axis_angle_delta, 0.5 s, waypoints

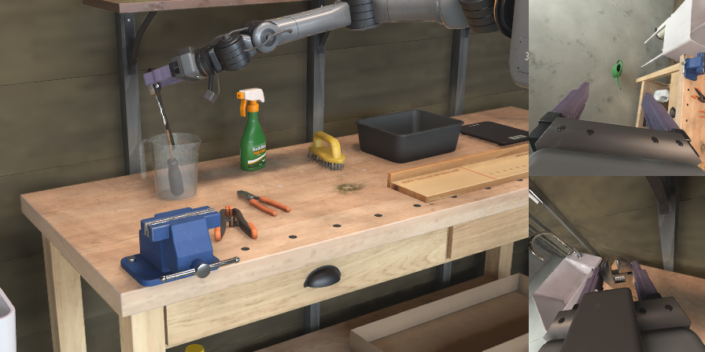R 600 -755 289, 65 -68 -35, -76 -59 -28, 53. L 410 349 364, 56 -15 -81, 3 -98 20, 94. Base. Camera 1374 958 653, -51 -80 -31, -84 54 0

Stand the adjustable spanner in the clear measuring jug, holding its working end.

right position: -0.3 -0.6 -8.9; rotation: -0.73 0.15 0.67 1.7; gripper: 4.3
left position: 0.0 0.0 0.0
base: 0.0 0.0 0.0
